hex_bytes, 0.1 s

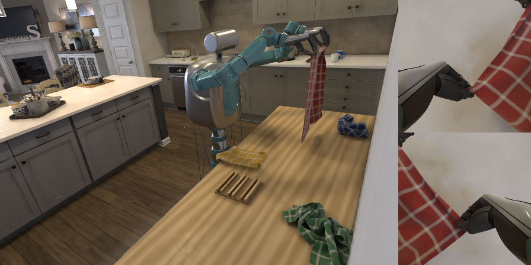R 506 229 1213, 53 77 -37, 75 -62 -22, 0, tips 18 42 125, 20 53 126, 5 49 126. L 665 231 1438, 53 76 -36, -47 62 63, 0, tips 19 -39 126, 22 -52 126, 5 -47 126. Base. Camera 1616, -5 43 90, 99 11 0

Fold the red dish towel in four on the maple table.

80A7FD87A800800800FFF8008008008008008008008008008047FF8807F58077FCFFF800800800800800800800800800800800800
